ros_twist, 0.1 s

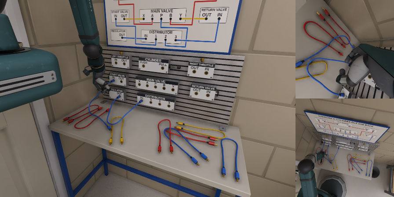R 532 155 156, 24 -47 -85, 30 87 -40, 14, tips 18 27 107, 17 68 108, 6 43 74. Camera -61 -391 466, 82 42 -39, 47 -88 2

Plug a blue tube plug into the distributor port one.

twist: {linear: {x: -0.089, y: -0.093, z: -0.041}, angular: {x: 0.28, y: -0.17, z: -0.65}}
gripper: {position: 0.013}
thumb: {thumb_x: 0.000, thumb_y: 0.000, thumb_z: 0.000}
index: {index_x: 0.000, index_y: 0.000, index_z: 0.000}
middle: {middle_x: 0.000, middle_y: 0.000, middle_z: 0.000}
